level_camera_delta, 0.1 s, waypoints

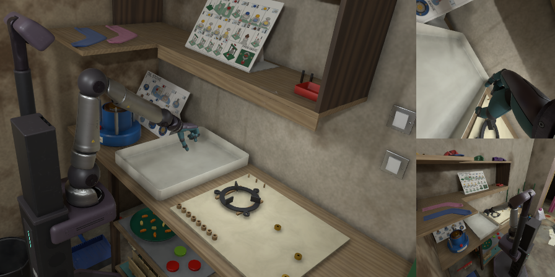R -2 828 1511, 38 92 3, 49 -23 84, 37, tips 15 11 124, 15 82 126, 6 44 74, -10 40 66, -22 39 59. Base. Camera 1008, 4 46 88, 100 -9 0

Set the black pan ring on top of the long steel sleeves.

R542508459504507508499t500500500i500500500m500500500r500500500l501499499 B500499500
